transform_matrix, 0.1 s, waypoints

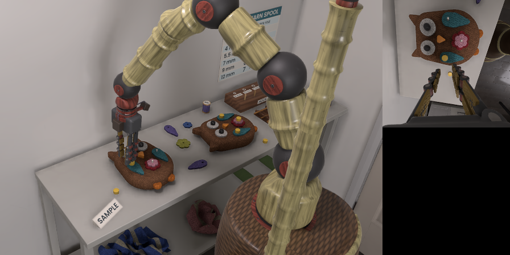R 592 49 132, 4 1 -100, -100 5 -4, 33. Base. Camera -203 863 1085, 45 -67 -59, -80 -59 7
matrix: -0.049 -0.998 0.036 0.592 -0.999 0.049 0.006 0.049 -0.008 -0.036 -0.999 0.132; gripper: 0.033
base: 0.000 0.000 0.000

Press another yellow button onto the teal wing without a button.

matrix: -0.049 -0.999 0.003 0.586 -0.999 0.049 0.000 0.094 0.000 -0.003 -1.000 0.121
